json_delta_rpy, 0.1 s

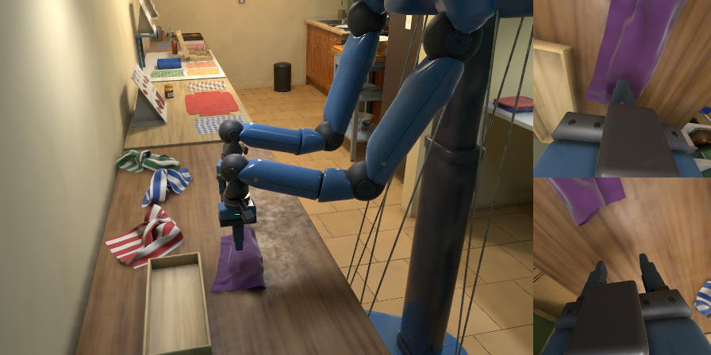R 499 -184 887, 0 -1 -100, 94 -35 1, 60. L 524 55 871, 0 0 -100, -100 0 0, 0. Base. Camera 647 1065 1540, -18 -89 -42, -98 21 -2

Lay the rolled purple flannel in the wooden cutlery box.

{"left": {"position": {"x": -9.5, "y": -3.0, "z": 0.4}}}
